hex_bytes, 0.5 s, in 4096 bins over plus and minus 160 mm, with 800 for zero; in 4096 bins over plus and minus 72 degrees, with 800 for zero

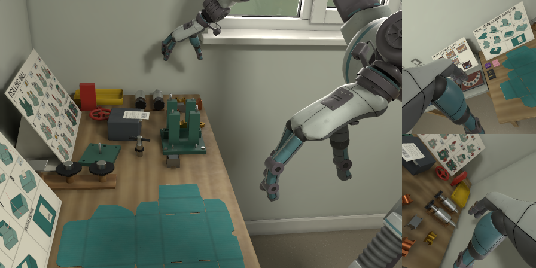R -46 547 1712, -3 92 39, -100 0 -7, 119, tips 22 -12 152, 33 127 154, 9 128 154. L 196 386 596, 0 100 0, 94 0 34, 119, tips 21 13 152, 30 -130 154, 6 -130 154. Base. Camera 758, 2 47 88, 100 -5 0

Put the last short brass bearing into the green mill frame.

8D67DBA298E28ADAA35C78048E180580272180280173B808800800800800800800000800800800800800800800800800800800800
